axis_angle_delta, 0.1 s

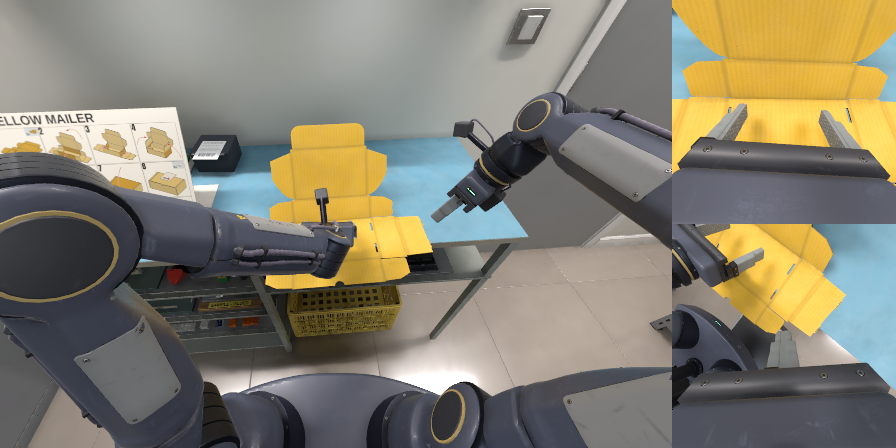R 412 -211 150, 10 39 -91, 73 -65 -20, 0. L 476 18 43, 79 1 -61, 1 -100 0, 100. Base. Head 0 49. Camera 50 -1 535, 66 0 -75, 0 -100 0

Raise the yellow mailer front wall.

right position: 0.2 0.1 -0.1
left position: 0.1 0.1 -0.1
base: -0.9 -0.4 0.5
head: -0.1 0.0
